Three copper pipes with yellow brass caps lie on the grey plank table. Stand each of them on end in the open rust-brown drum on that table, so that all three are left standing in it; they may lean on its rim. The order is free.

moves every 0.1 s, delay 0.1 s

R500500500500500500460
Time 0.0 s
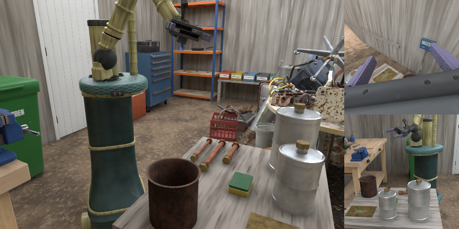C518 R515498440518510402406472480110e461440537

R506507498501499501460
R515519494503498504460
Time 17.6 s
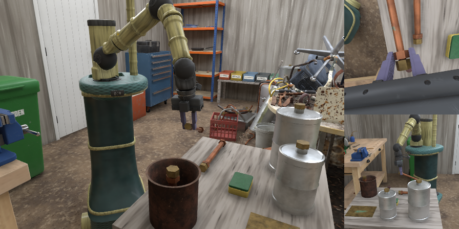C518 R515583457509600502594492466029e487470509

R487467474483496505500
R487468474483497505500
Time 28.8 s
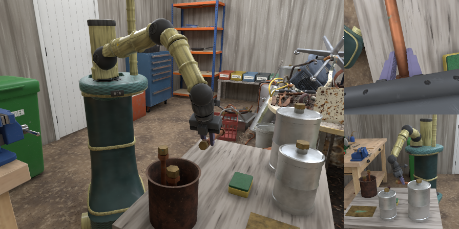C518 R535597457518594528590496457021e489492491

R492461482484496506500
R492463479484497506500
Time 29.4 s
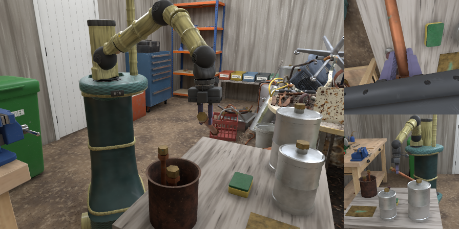C518 R529572443505599491594492467021e491476508

R490464475483496505500e510496527
R490464475483497505500e509498525
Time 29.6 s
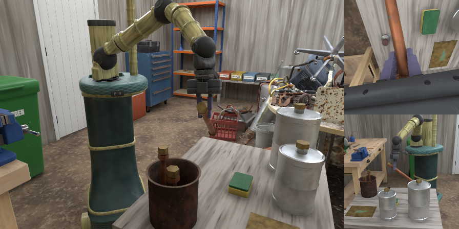C518 R527564437502598478595492471021e493475514

R490464475483497506500e506498520
R490466473483497506500e507501517
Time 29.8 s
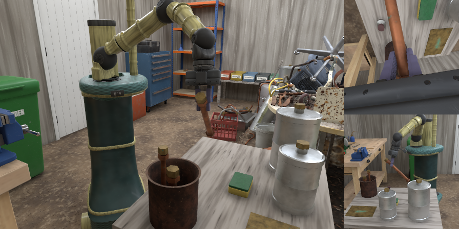C518 R525556432498594465596492474021e495475519

R489466472483497505500e507503515
R489467471483496505500e505502511
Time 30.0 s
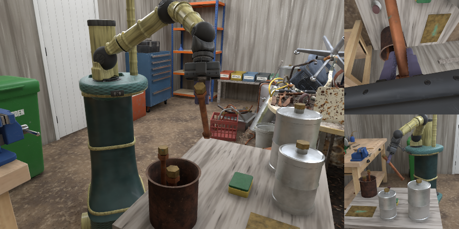C518 R523549425496588453597493477021e496475522

R488467470483496505500e503502507
R487467470483497505500e505506506
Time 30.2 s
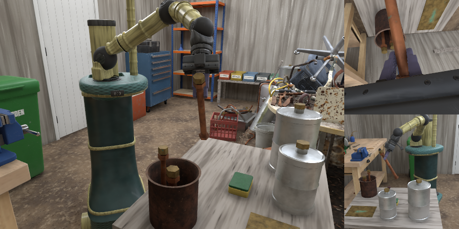C518 R520542419494581442598494482021e497476524

R487469469483497505500e507510504
R487470468483497505500
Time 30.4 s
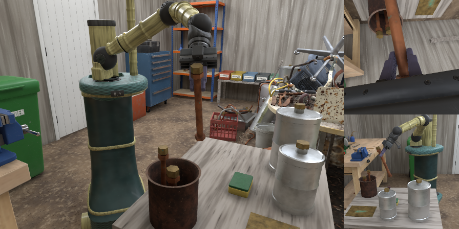C518 R518535412493573432599496485021e498478525

R486470465484497505500
R483471461485497505500
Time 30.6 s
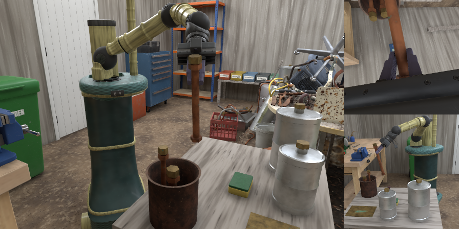C518 R515529404492563423599498487021e499479524

R484476462488497504500
R485484466493499502500
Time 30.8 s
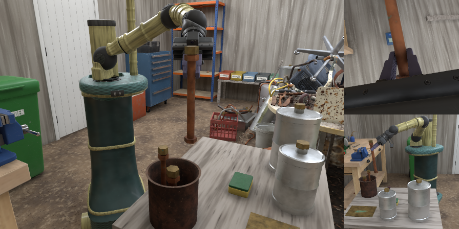C518 R511523395492555417599500490021e498480519

R490491477
R496496490499499500500
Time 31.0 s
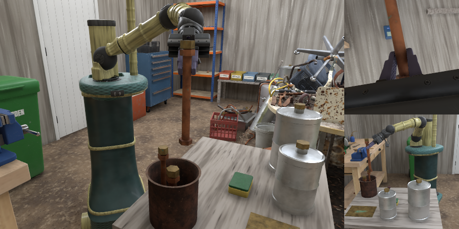C518 R509521389491554416599500489021e497481515

hold
hold
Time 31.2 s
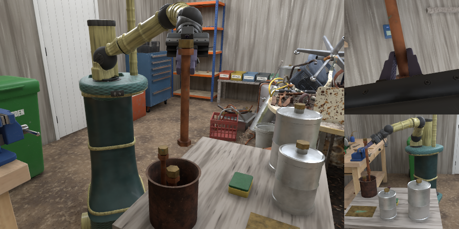C518 R509521389492553416600500491021e497480514

hold
hold
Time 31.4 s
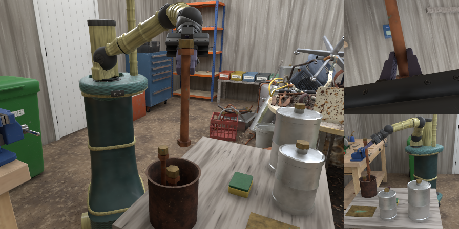C518 R508521389492553416600500490021e496480514

R500499501
R502499501
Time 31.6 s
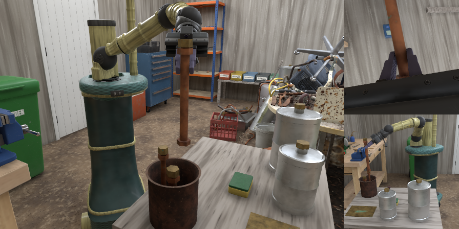C518 R508521389492553416600500490021e496480514

R503499502
hold
